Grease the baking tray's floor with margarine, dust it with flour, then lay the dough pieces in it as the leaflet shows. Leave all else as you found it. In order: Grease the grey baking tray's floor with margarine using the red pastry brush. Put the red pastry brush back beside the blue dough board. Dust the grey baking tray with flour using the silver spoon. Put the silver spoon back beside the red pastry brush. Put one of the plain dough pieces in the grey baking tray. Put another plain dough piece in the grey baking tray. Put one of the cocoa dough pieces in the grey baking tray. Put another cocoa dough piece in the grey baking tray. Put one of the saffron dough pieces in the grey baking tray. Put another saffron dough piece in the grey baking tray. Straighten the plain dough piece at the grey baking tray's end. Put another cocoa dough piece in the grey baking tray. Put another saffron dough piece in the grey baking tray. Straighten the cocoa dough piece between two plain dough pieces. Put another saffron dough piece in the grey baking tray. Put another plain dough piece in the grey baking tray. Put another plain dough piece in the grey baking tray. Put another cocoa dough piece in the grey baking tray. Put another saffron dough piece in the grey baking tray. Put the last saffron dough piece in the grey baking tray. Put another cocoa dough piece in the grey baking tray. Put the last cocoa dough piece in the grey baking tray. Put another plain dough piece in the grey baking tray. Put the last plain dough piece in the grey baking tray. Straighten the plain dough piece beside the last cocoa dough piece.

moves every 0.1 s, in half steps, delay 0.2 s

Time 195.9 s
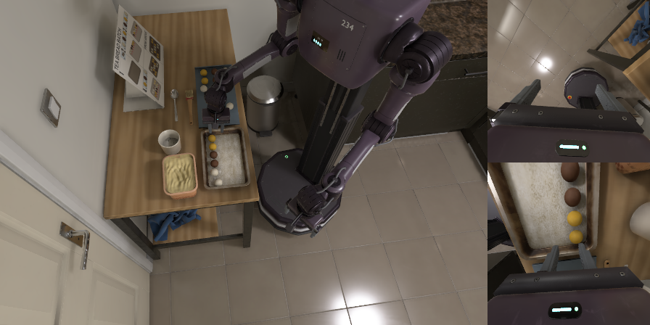C561 R472788447494600499401494489038e542714505 L553774342501600500431500572110e615716407

R510494400
R510492400500500497500
R511490401
R511488401500498497500
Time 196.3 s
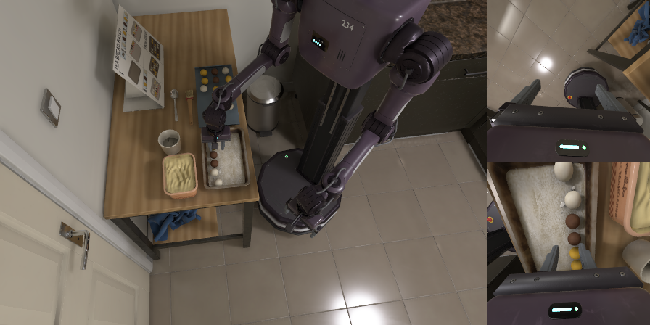C561 R474787424496600500401496488038e532716495 L553774342501600500431500572110e615716407

R511490401499498496500
R511500404
R512512414500498497500
R507510451
